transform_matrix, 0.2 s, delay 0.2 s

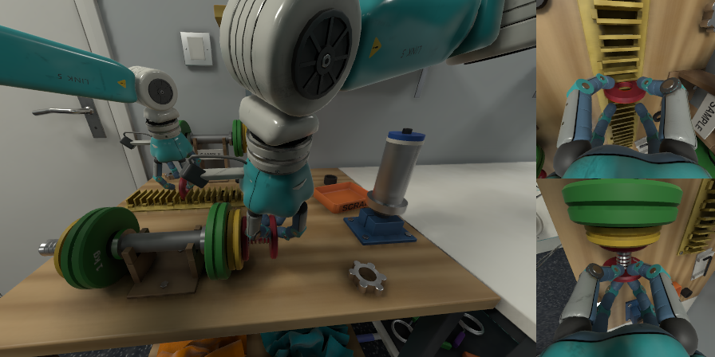R 373 -82 83, 33 -7 -94, 54 -81 25, 10, tips 0 -11 122, 12 0 122, 0 12 122, -12 0 122. L 627 88 65, 25 -4 -97, 79 59 18, 45, tips 0 29 123, 29 0 123, 0 -29 123, -29 0 123. Base. Head -14 24. Camera 167 -23 254, 89 -22 -40, -25 -97 0
right matrix: 0.775 0.539 0.329 0.373 0.589 -0.806 -0.066 -0.082 0.230 0.245 -0.942 0.083; gripper: 0.010; thumb: 0.000 -0.011 0.122; index: 0.012 0.000 0.122; middle: 0.000 0.012 0.122; ring: -0.012 0.000 0.122
left matrix: -0.560 0.790 0.249 0.627 0.810 0.586 -0.038 0.088 -0.176 0.180 -0.968 0.065; gripper: 0.045; thumb: 0.000 0.029 0.123; index: 0.029 0.000 0.123; middle: 0.000 -0.029 0.123; ring: -0.029 0.000 0.123
base: 0.000 0.000 0.000
head: -0.248 0.415

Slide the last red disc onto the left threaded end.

right matrix: 0.775 0.539 0.330 0.375 0.589 -0.805 -0.066 -0.073 0.231 0.246 -0.942 0.083; gripper: 0.000; thumb: 0.000 0.007 0.111; index: -0.016 -0.001 0.100; middle: 0.000 -0.017 0.100; ring: 0.016 -0.001 0.101
left matrix: -0.560 0.790 0.249 0.627 0.810 0.586 -0.038 0.087 -0.176 0.180 -0.968 0.065; gripper: 0.046; middle: 0.000 -0.030 0.123; ring: -0.030 0.000 0.123
